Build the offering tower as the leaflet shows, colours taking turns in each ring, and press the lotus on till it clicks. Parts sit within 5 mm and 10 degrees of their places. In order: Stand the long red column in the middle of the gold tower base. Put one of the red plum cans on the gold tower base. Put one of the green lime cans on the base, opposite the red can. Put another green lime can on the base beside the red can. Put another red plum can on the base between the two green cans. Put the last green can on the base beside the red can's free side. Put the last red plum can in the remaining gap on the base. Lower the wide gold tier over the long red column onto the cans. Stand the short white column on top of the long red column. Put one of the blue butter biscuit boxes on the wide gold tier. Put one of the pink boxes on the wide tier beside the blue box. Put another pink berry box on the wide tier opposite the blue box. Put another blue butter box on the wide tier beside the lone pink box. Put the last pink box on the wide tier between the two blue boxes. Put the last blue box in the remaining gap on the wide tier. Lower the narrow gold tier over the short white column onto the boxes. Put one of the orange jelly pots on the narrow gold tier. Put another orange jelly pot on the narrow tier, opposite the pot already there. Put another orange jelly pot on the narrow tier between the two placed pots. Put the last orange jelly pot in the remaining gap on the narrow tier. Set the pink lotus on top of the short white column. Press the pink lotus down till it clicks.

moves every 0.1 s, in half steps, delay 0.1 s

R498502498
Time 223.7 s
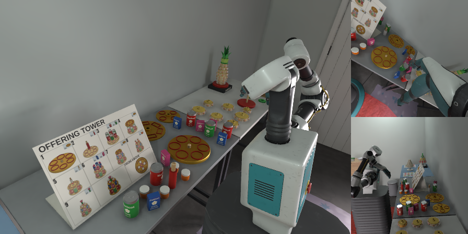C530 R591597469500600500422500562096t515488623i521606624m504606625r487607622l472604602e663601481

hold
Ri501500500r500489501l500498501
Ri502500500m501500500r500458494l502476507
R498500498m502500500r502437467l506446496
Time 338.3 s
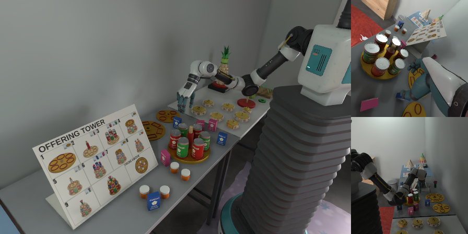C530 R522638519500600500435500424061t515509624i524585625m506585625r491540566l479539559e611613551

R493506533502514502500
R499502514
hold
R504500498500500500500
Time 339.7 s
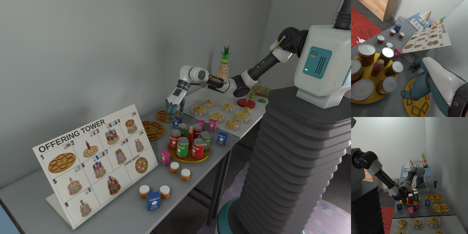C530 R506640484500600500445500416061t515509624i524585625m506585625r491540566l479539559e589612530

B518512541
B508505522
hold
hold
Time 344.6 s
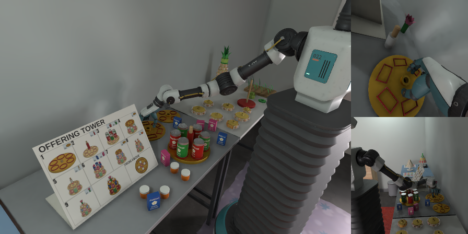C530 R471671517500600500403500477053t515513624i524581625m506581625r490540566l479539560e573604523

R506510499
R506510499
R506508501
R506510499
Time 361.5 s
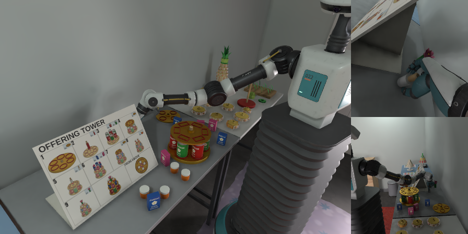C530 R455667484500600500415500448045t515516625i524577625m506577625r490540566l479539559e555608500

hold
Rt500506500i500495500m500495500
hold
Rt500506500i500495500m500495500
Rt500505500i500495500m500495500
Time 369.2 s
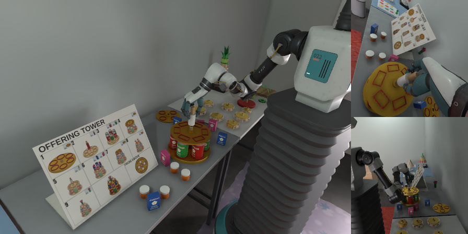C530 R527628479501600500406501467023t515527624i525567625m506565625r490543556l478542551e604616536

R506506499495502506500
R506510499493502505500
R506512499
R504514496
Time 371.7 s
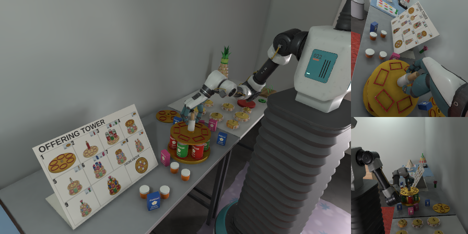C530 R527636479498600497405497468039t515519625i524575626m505573625r490541559l478540553e610617536

Rr500499505
Rr500499505l500500502
R502496498r500500502
R502482496r500500502
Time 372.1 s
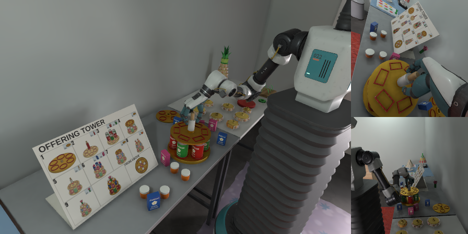C530 R527636479498600497405497468041t514518625i523575626m506575625r490540565l478540556e610617536

R501460494500496500500l500500502
R495430489500492500500
R487412485500484500500
R480416476500474500500l501500501
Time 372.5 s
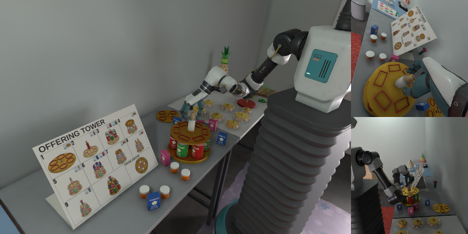C530 R526627479498600497406497465041t514518625i523575626m506575625r490540566l478540559e601612541

R473440471500464500500
R469468467500460500500
R467490467502458500500
R467506465500458500500l500499500
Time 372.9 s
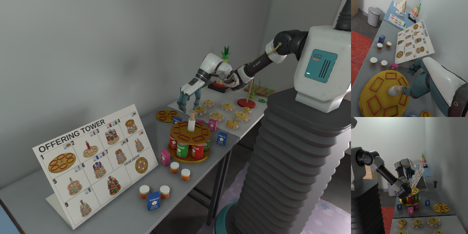C530 R521617474499600497417498445041t514518625i523575626m506575625r490540566l479540559e589605542

R465518467500458500500
R465528467500460500500
R465532467502460500500
R467536467502458502500
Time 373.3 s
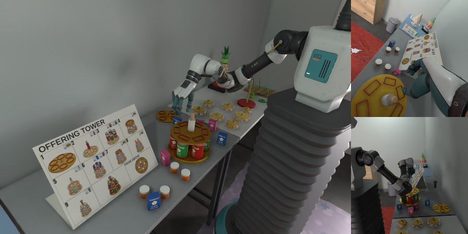C530 R514620468501600498434499425041t514518625i523575626m506575625r490540566l478539559e584608533

R467538469500458502500
R467542469500458502500
R467542469500458500500
R467544467502458502500
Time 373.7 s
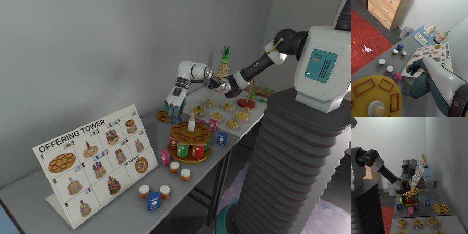C530 R507627463501600498457499410041t514518625i523575626m506575625r490540566l478539559e579609521

R467544469502458502500
R469546469502458502500
R469548471500458502500
R469552469500458502500
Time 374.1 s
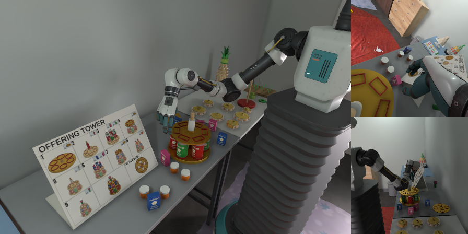C530 R500636457501600499483500401041t514518625i523575626m506575625r490540566l478539559e573607508

R471552471500462502500
R480546478502472502500
R489536487502482502500
R499520494
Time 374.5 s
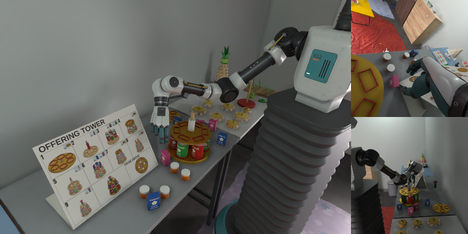C530 R495644452501600499504499400041t514518625i523575626m506575625r490540566l478539559e567602498

R502508498
hold
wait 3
R504500502
hold
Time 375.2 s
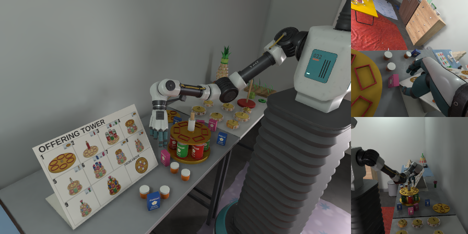C530 R494647452500600500507500400041t514518625i523575626m506575625r490540566l478539559e567601496

R504498502
hold
hold
hold
B501500502
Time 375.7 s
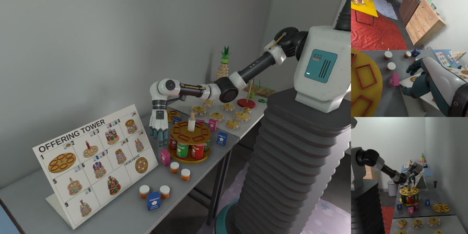C530 R494646452500600500507500400041t514518625i523575626m506575625r490540566l478539559e566601496

B505499512
B513499529
R502502498 B520499547
B527499561
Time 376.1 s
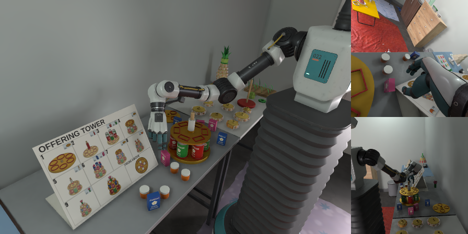C530 R492646439500600500514500401041t514518625i523575626m506575625r490540566l478539559e560601487

B529498568
B530498568
B526499561
B521499550
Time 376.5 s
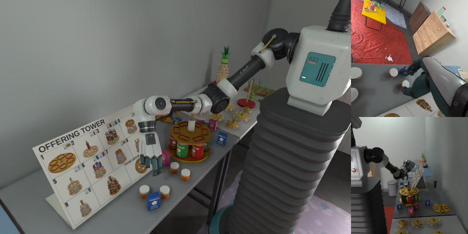C530 R489647402500600500533500405041t514518625i523575626m506575625r490540566l478539559e548601464

B514499534
B506501517
hold
hold
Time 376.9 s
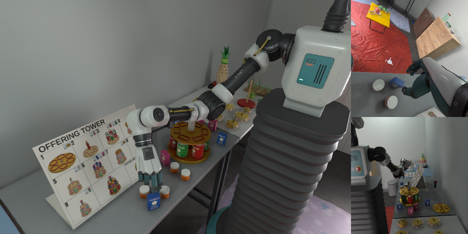C530 R490646391500600500539500408041t514518625i523575626m506575625r490540566l478539559e545602456

hold
hold
hold
hold
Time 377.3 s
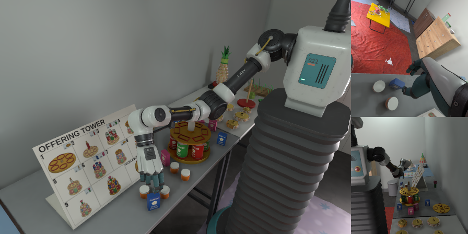C530 R490647390500600500538500408041t514518625i523575626m506575625r490540566l478539559e546602456

hold
hold
R502530502t501504499i500497499m500499500
R500558502t501511498i500494499m500496499r500500498l501501499
R502576502502502500500t501505500i500497500m500498500r500500499l501500500
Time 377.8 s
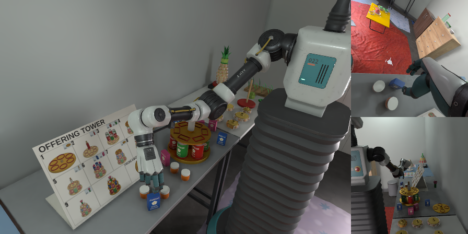C530 R490650390500600500538500408038t515521624i523573625m506574625r490540566l479539559e546601454

R502570502t501509498i500495499m500495499r500501498l500500499
R506562503t500495501i500502500m500501501r500500501l500500501
R508552503
R506530503t499493501
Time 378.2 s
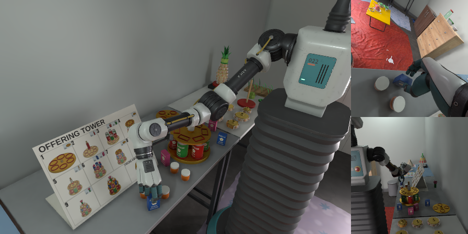C530 R490663391501600501538500407030t516525624i523570625m506572625r490540565l479539559e546600451

hold
R504500502
hold
hold
Rt500505500i500496500m500495500
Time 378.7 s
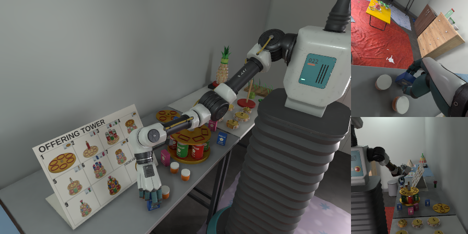C530 R490666391500600501538501407037t515521624i523572625m506573626r490540566l479539560e546600450

hold
Rt500505500i500496500m500494500
Rt500504500i500496500m500494500
Rt500503500i500496500m500494500
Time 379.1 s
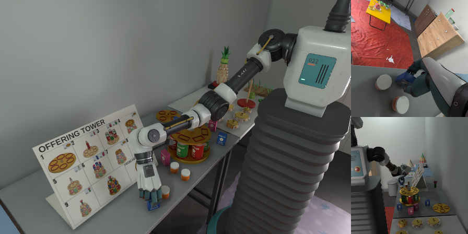C530 R490665391500600501538501407025t515527624i523567625m506566626r490540566l479539560e546600450

Rt500504500i500496500m500494499
Rt500504500i500496500m500494499
Rt500499500i500496500m500499500
Ri500495500
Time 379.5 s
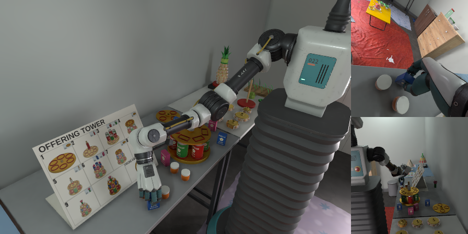C530 R490665391500600501538501407019t515528625i524563625m506562626r490540566l479539560e546600450

Rt500505499i500500499m500498499
Rt501511498i500499499m500495498r500500498l500500498
Rt501515497i499498499m500494498r500500497
R506492503t501513497i499495499r500500497l501500497
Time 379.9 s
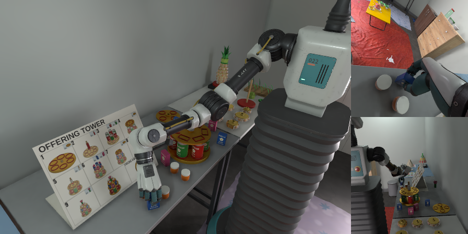C530 R490666391500600501538501407017t516530624i524563625m507562626r490540564l479539558e546600450

R504482502498500500500t500511497m499493497r500500497
R504460502i499494498m499492497r500500497l501501498
R504436502r500500497l501500498
R504418500m500493497r500500497l500500498
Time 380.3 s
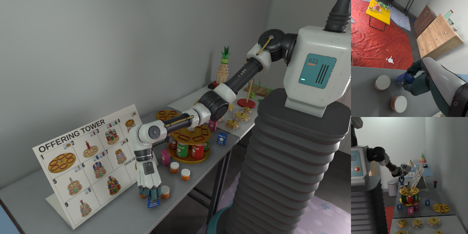C530 R489659391500600500538500407017t515530624i523562625m506561626r490540561l479540555e546601453

R504410500
R504420500r500501497l500500498
R504442500
R506468501
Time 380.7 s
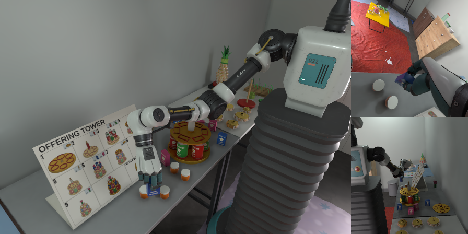C530 R489645391500600500538500407017t515529624i523562625m506561625r490540558l479540553e545601456

R504486500t500512497r500501499l500501499
hold
hold
Ri500496499r499501499l500501499
B499500500
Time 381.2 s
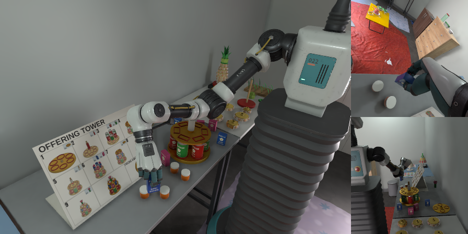C530 R489643391500600500538500407017t515529625i523562625m506561625r490541557l478541552e544601456

B492500497
B479500492
B463499486
B450499481
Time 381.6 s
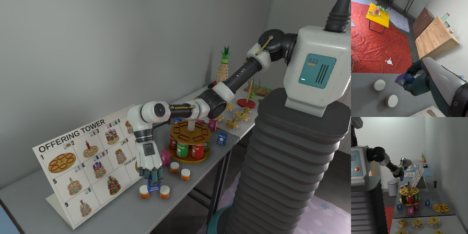C530 R491644396501600500536500407017t515529625i524562625m506561625r490542556l478541551e549601464

B440499477
B436498476
R504500502 B440497478
B447497479
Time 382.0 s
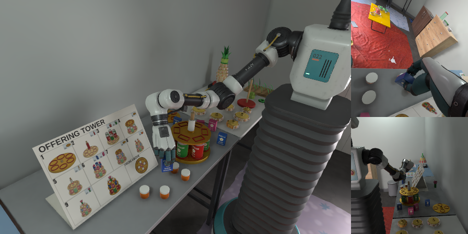C530 R504643425500600500531500405017t515529625i524562625m506561625r490542556l478541551e565601489

B459498484
B474499489
B488500495
hold
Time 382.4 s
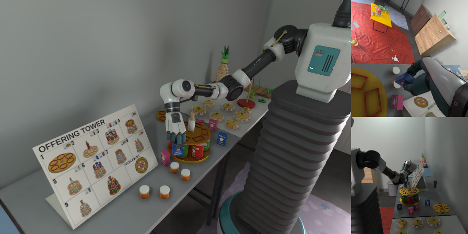C530 R512643443500600499527499404017t515529625i524562625m506561625r490542556l478541551e573600501

hold
hold
hold
hold
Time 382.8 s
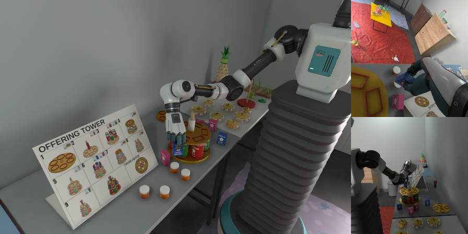C530 R511643442500600500527500404017t515529625i524562625m506561625r490542556l478541551e573600501

hold
hold
hold
hold
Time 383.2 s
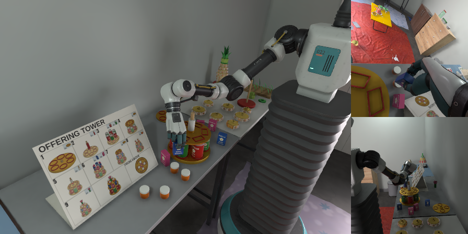C530 R511643443500600500527500404017t515529625i524562625m506561625r490542556l478541551e573600501

hold
R508482503
R513466509
R530446525500494500500
R550442545500490500500
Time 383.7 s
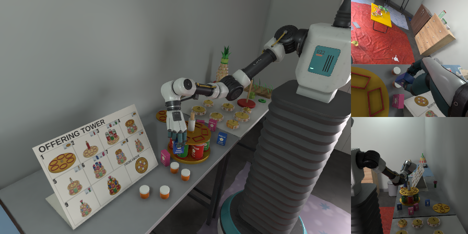C530 R512639444500600500527500404017t515529625i524562625m506561625r490542556l478541551e574601504

R572450563502484500500
R585464574502480500500
R591482577502478498500
R584496572500480498500
